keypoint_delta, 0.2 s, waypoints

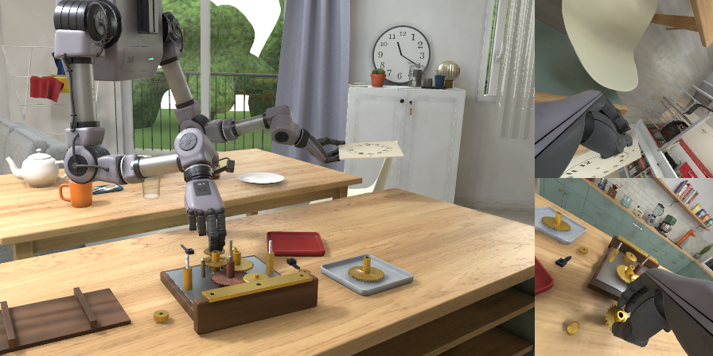R -105 406 1086, 5 100 -3, 30 -4 -95, 24, tips 15 26 124, 22 66 125, 5 65 125, -12 41 60, -27 38 54. L 256 303 1758, 95 -22 24, -22 -97 -6, 0, tips 15 -40 124, 21 -52 125, 5 -53 125, -11 -53 121, -30 -55 108. Base. Camera 1301, 1 23 97, 100 -2 0

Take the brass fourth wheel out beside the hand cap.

R501479492499500504502499495t500500500i500501500m500502500r500499505l500500504 L501500500499499500499499500t512450461i497530481m500513493r500508497l499500500 B500500500
